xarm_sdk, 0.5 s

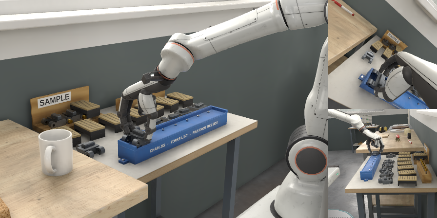R 529 148 81, 0 0 -100, 100 -1 0, 55, tips 22 28 177, 34 104 178, 9 104 178, -15 61 79, -31 59 72. Base. Camera -289 966 538, 63 -71 -32, -75 -67 2
arm.set_servo_cartesian([529.3, 148.0, 80.9, 179.7, 0.0, 89.6])
arm.set_gripper_position(341)
arm.move_thumb(22.3, 27.8, 176.5)
arm.move_index(34.0, 103.7, 178.3)
arm.move_middle(8.9, 103.9, 178.1)
arm.move_ring(-14.7, 60.6, 79.1)
arm.move_little(-31.2, 59.4, 71.9)
base.move(0.0, 0.0, 0.0)

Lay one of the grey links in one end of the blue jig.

arm.set_servo_cartesian([529.4, 148.0, 81.5, 179.7, 0.0, 89.5])
arm.set_gripper_position(394)
arm.move_thumb(22.2, 22.7, 176.6)
arm.move_index(34.1, 109.6, 178.3)
arm.move_middle(9.1, 108.8, 178.2)
arm.move_ring(-14.9, 60.3, 79.9)
arm.move_little(-30.5, 59.1, 72.4)
base.move(0.1, 0.0, 0.0)
